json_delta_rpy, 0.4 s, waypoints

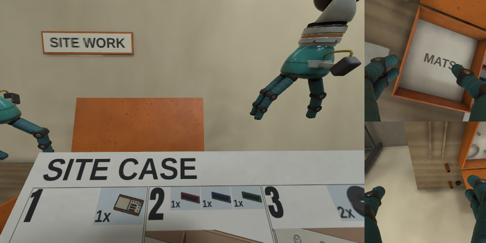R 520 -264 301, 42 2 -91, -1 100 1, 126, tips 0 -72 145, 12 71 147, -12 71 146. L 497 394 202, 42 0 -91, 26 -96 12, 81, tips 0 50 146, 12 -48 147, -12 -49 146. Base. Head 0 5. Camera 201 -1 306, 100 0 -9, 0 -100 0

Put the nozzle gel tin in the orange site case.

{"right": {"position": {"x": -0.7, "y": 0.8, "z": 0.7}, "rotation": {"roll": -0.1, "pitch": -0.1, "yaw": 0.0}, "thumb": {"thumb_x": 0.0, "thumb_y": -0.1, "thumb_z": 0.1}, "index": {"index_x": 0.0, "index_y": -0.1, "index_z": 0.1}}, "left": {"position": {"x": -0.9, "y": 0.5, "z": -0.1}, "rotation": {"roll": -0.1, "pitch": 0.0, "yaw": 0.0}, "index": {"index_x": 0.0, "index_y": -0.4, "index_z": 0.0}}, "base": {"forward": -7.8, "left": 40.6, "turn_left": -2.0}, "head": {"pan": 0.0, "tilt": 0.1}}
